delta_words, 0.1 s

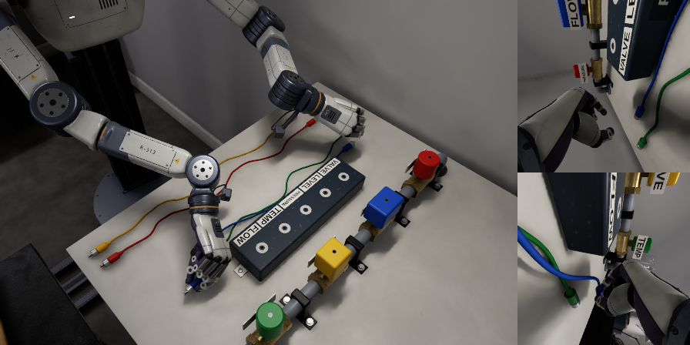R -129 766 355, -52 60 -61, 76 0 -65, 2, tips 16 35 124, 17 59 125, 6 45 63, -10 43 56, -22 42 51. L 246 718 762, 60 60 52, -65 0 76, 16, tips 15 -25 124, 15 -68 126, 7 -43 74, -10 -41 66, -22 -39 59. Base. Camera 807, 0 76 64, 100 0 0

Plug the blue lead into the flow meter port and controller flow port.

R right 0 close 2t504526489i503475488m500500500r500499500l500500500 L left 1 down 27 away 1 open 1t500501500i501500500m500500500r500500499l500500500 B500500500
